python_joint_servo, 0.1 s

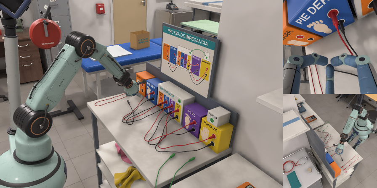R joints -19 30 101 93 6 69, 603 257 946, 57 35 -74, -57 -49 -67, 7, tips 0 -13 131, 9 5 131, -10 6 131. Torso joints 258. Camera -59 -963 1677, 44 77 -47, 87 -49 1
arm.servo_j([-0.337, 0.532, 1.754, 1.620, 0.111, 1.208])
arm.gripper.move(0.007)
arm.move_thumb(0.000, -0.013, 0.131)
arm.move_index(0.009, 0.005, 0.131)
arm.move_middle(-0.010, 0.006, 0.131)
torso.move(0.258)

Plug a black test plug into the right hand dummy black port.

arm.servo_j([-0.288, 0.570, 1.724, 1.375, 0.326, 1.240])
arm.gripper.move(0.006)
arm.move_thumb(0.000, -0.011, 0.130)
arm.move_index(0.007, 0.004, 0.130)
arm.move_middle(-0.008, 0.005, 0.130)
